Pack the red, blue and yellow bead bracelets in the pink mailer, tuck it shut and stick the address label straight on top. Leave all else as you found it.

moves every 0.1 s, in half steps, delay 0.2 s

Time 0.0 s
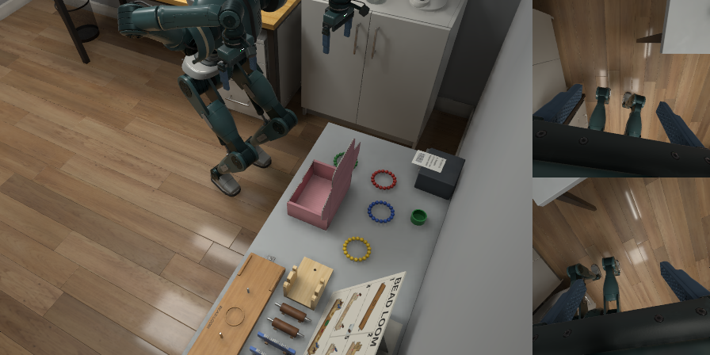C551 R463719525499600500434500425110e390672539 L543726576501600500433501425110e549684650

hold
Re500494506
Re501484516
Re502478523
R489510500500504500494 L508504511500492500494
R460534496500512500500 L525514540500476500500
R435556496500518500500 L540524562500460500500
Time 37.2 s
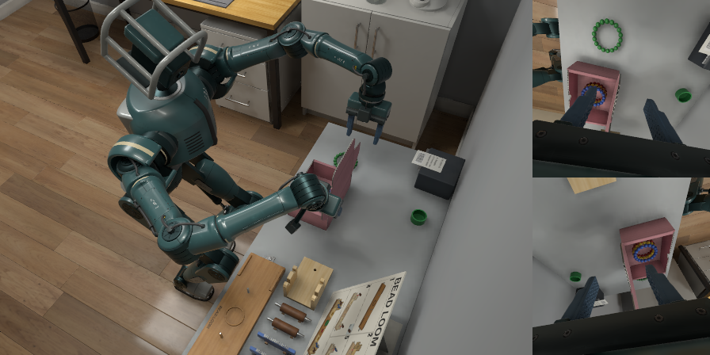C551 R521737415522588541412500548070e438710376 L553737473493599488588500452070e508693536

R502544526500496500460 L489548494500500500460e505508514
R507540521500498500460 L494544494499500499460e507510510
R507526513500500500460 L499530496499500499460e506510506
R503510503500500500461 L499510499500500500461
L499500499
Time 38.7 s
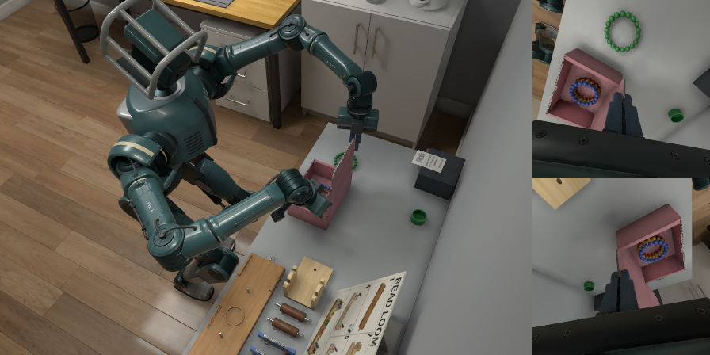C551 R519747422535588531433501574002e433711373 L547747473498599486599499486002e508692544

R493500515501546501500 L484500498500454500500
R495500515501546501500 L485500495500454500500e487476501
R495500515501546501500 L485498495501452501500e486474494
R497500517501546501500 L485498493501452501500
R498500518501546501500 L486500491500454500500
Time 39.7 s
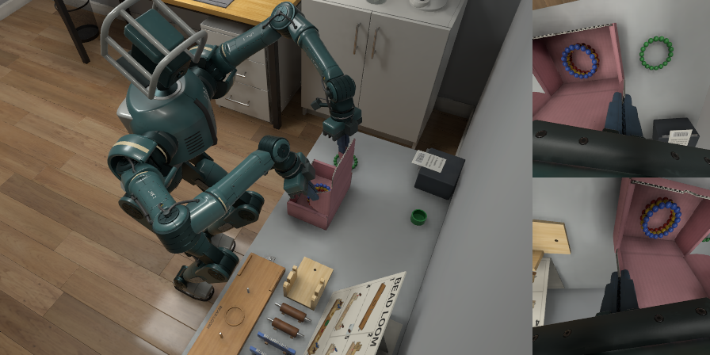C551 R516746430548587493514501599002e437700378 L539747471511599490574499567002e502682544

R487514524495538477500 L476510498483462480500e483478522
R485518522492532472500 L477514500479470475500e487484527
R483522519491524467500 L477518502478476471500e492490530
R481528518489516463500 L476522507477482467500e498498530
R480532517487510460500 L477526508477488464500e502506523
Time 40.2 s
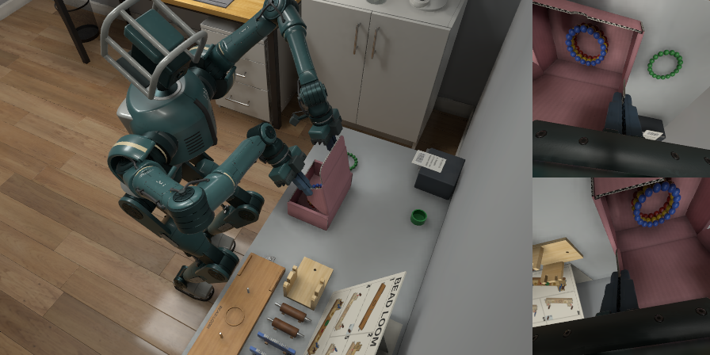C551 R513749435560573467548501588002e445695387 L533750471535592482547500588002e497675549

R480536514483506459500 L481532509477494461500e505508511
R479538512481502460500e550522549 L481534509477498461500
R486528508486500471500e537514542 L487524504484500474500
R493514504e515506519 L494510500492500491500
Re501502501
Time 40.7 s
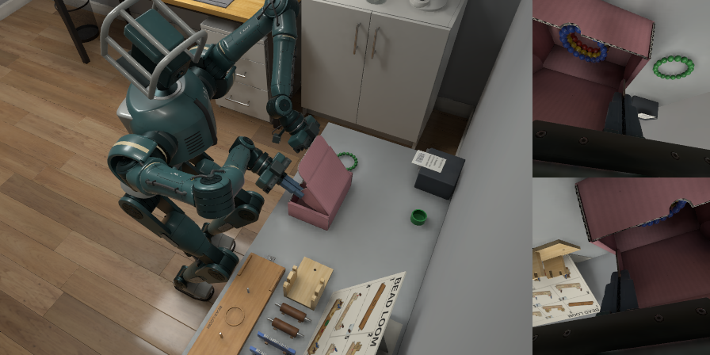C551 R508757439580539454552495585002e456698397 L527757473565568466542505591002e498676553

hold
L501500499501502501538
hold
hold
L501500499
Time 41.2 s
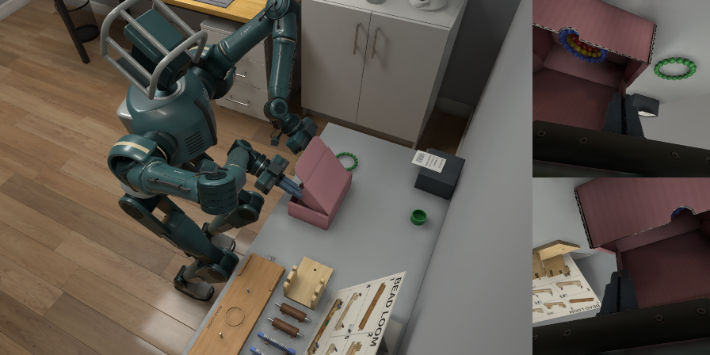C551 R508757439580536453552495585002e458699400 L527758473566566465542505590008e499677553

hold
hold
L499498501
L484484510e498500518
L463462519e491494537
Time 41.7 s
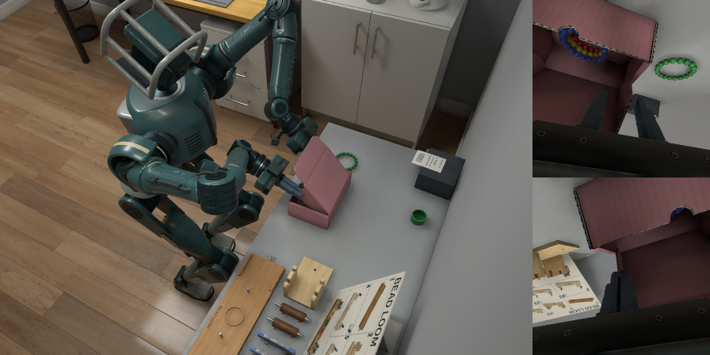C551 R508757439581536453552495585002e458699400 L527758473566567465542505590040e499677553

L454444524510510496500e471472542
L456434526524522493500e450452540
L464430520536534491500
L473428512541542488500e460472539
L484434501543544487500e477486528
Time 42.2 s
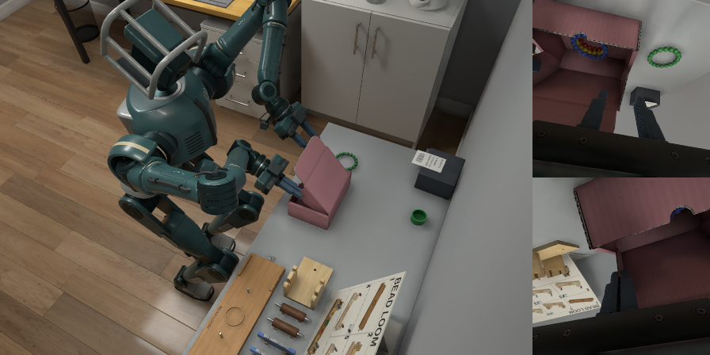C551 R508757439581536453552495585002e458699400 L519747478565568466549497587040e493672561

L492442491544546488500
L499450482544548488500
L505458476543548487500
L512468469543548487500
L518476464541550488500
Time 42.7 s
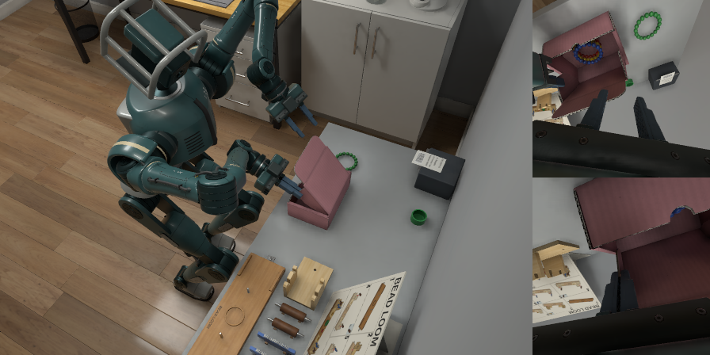C551 R508757439581536453552494585002e458699400 L514730478559574468576462552040e486666567

L525484460540550490500
L531492457538550488500
L533506460538552488500
L532518464537552489500e521516461
L513526479527540491500
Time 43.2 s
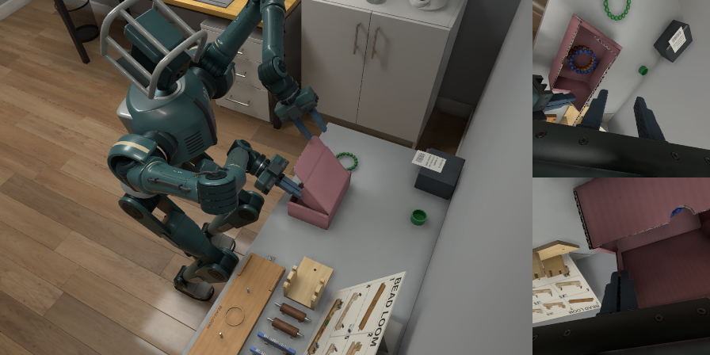C551 R508757439581536453552494585002e458699400 L520724467553580471581442491040e489667558

L490532498516524493500
L480530511506510497500
L483524511
L484522507
L487526507
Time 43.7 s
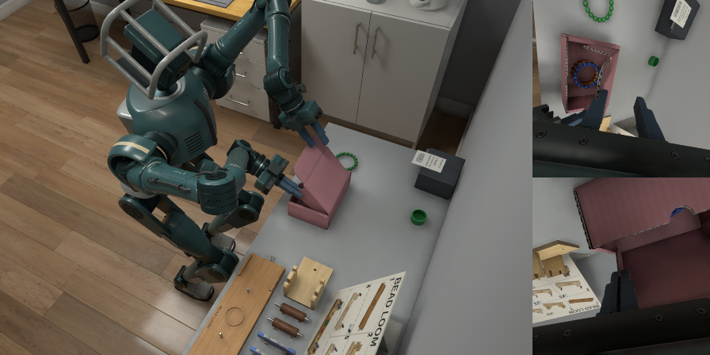C551 R508757439581536453552495585002e458699400 L521731464551582472572442461040e492670553

L489530505501500501500
L493534504
L499536501
L500534500
L501524499
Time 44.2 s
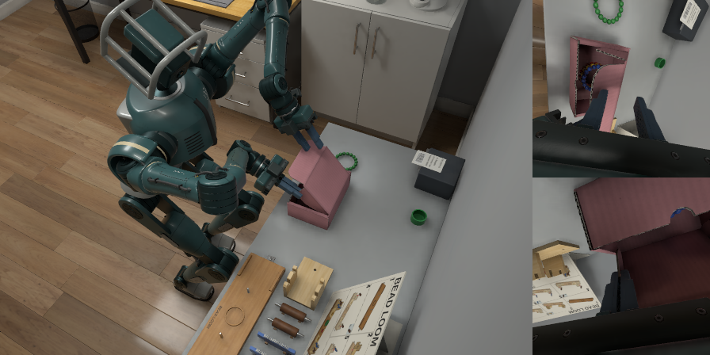C551 R508757439581536453552495585002e458699400 L518737466550582472572443461040e493670553

hold
L501506499
hold
hold
R500502500501500501526
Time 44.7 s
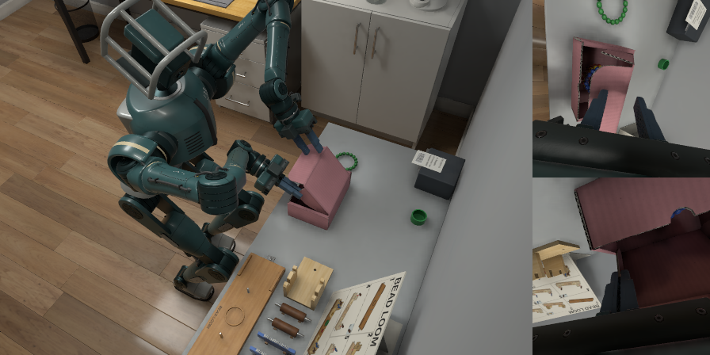C551 R508757439581536453552495585002e458699400 L517741466550582472572443461040e494671552

hold
hold
hold
hold
hold
